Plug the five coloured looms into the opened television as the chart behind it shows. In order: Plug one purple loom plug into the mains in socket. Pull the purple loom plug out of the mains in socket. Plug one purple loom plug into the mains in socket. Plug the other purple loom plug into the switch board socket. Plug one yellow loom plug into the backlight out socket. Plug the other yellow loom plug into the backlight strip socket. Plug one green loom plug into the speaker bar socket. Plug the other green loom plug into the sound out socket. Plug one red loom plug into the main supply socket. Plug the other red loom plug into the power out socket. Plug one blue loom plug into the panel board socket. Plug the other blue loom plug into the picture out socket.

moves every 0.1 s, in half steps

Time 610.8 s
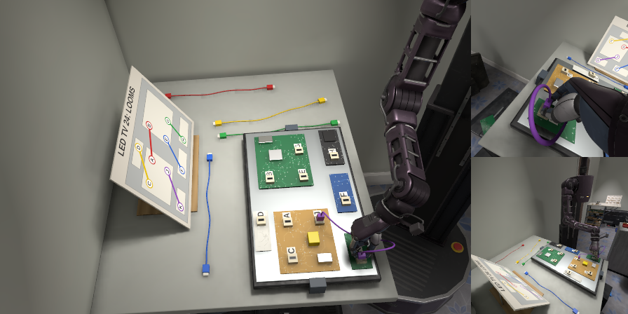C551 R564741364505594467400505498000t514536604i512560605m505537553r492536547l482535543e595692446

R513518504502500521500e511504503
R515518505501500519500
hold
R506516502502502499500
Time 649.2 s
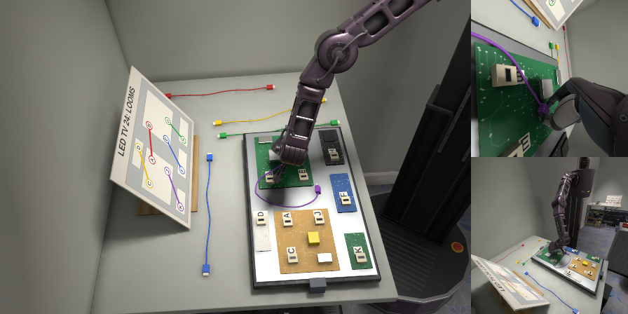C551 R524744444540589523442505582006t512525604i513550605m506537553r492534548l482534543e547648444

R512502489
R509502492
hold
Rr500501499l500501500
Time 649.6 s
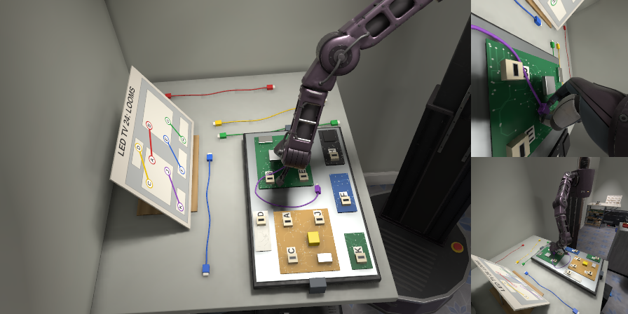C551 R526745442540589523442505582006t512525604i513550605m506538552r491535547l482535543e548648442

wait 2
Rt501509498i501491497
Rt500501500i500499500r500499500l500499500
Rt500498500i500502500
Rt500496500i500504500
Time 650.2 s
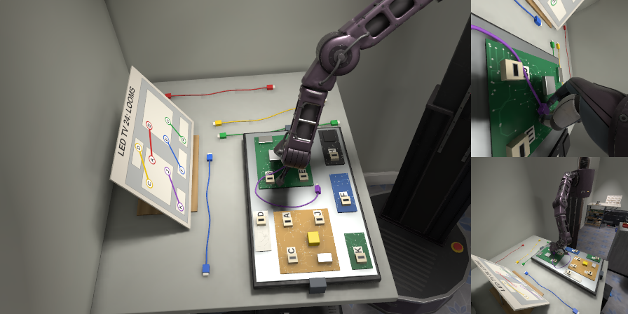C551 R526745442540589523442505582009t512524604i513552605m506538552r492534547l482535543e548648442

Rt500494500i500507500m500500502r500500502l500500501
Ri500507500m500497504r500500505l501499504
Rt500498500m500499507
Rm500499506r500500503l500499502
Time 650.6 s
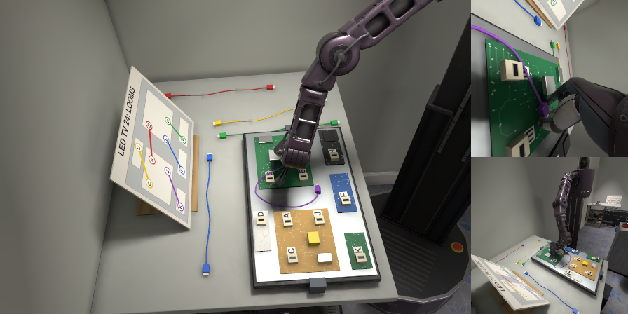C551 R526745442540589523442505582016t512519604i513559605m506536556r492534551l482534546e548648442

Rm500500505r500500502l501499503
Rm500500504r500500502
R501498498l501499502
R495496494r500500502l500500502
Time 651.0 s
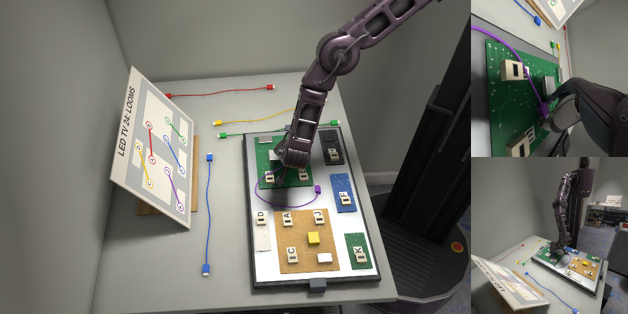C551 R525744442540589523442505582016t512519604i513560605m506536562r492534553l483532548e548648442

R493496494r500500502
R493496494
R497498495
hold
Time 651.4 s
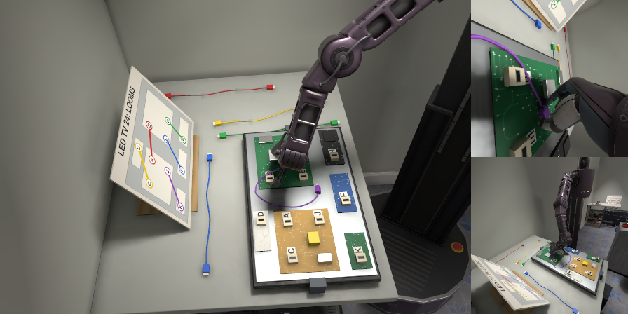C551 R524744441540589523442505582016t512519604i513560605m506536562r492534555l482533550e549649441

hold
hold
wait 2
R498500499506504500500
R498500499509510497500
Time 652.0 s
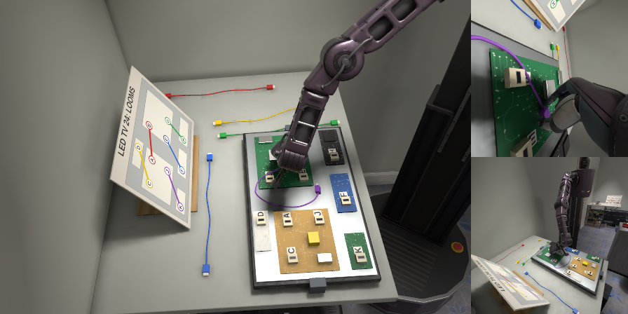C551 R523744441541588524444503583016t512519604i513559605m506536562r492534555l482533550e550650440

R501500498509510497500
R504500499506508495500
Ri499500500
R506498502502502501500
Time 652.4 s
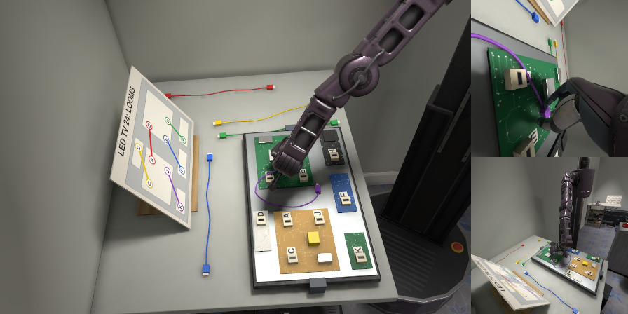C551 R524744441545586525448502586016t512519604i513560605m506536562r492534555l482533550e559658435

hold
hold
hold
Rt500505500i500495500
hold
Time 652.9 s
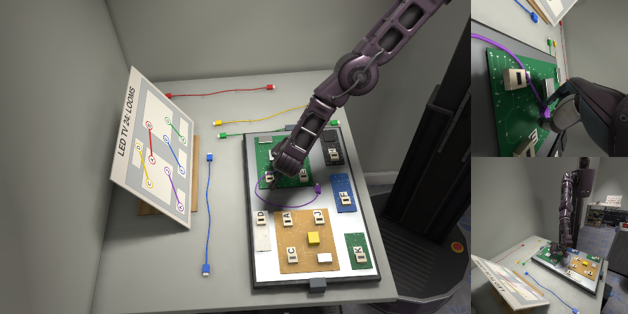C551 R524744441544586525449501586015t512520604i512559605m506536562r492534555l482533550e558657435

R502498501
Rt500504500i500495500
Rt500503500i500495500
Rt500503500
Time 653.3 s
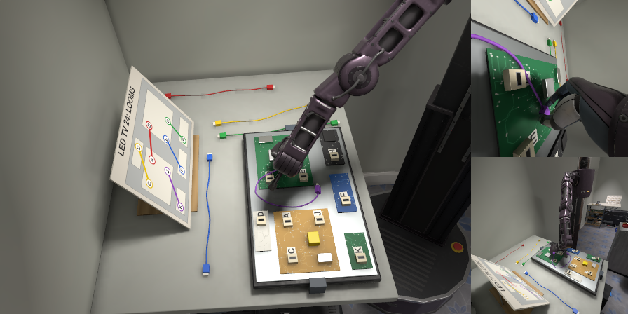C551 R524744441544586525449501586008t512525604i513553606m506536562r492534555l482533550e558657435

hold
Rt501509497i502491497m500500498r500500499l500500499
Rt502516495i503485494m500500497r500500497l500500498
Rt502517494i503483493l501500498
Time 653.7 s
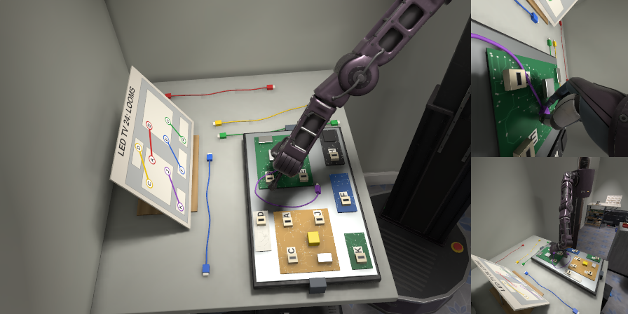C551 R524744441544586525449501586006t513526604i513552605m506536561r492534554l482533549e558657435

Rt502518494i503483493m500500497l501500498
Rm500500497r500500498l501501498
Rr500500498
Rm500500497r500500498l500500498
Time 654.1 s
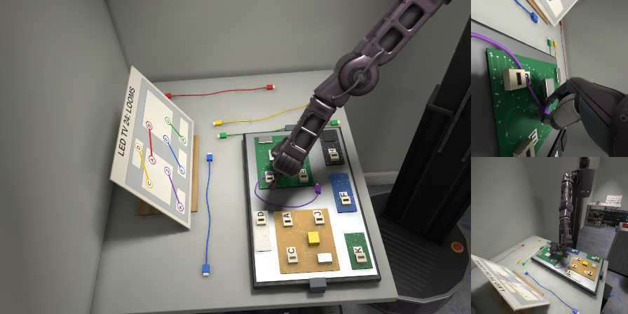C551 R524744441544586525449501586005t512526604i516551605m506536557r492534551l483533546e558657435

hold
Rt503518494m500500497r500500498l500500498
Rt503513496i500487495
Rt501505499i500496499m500500501r500501500l500501500
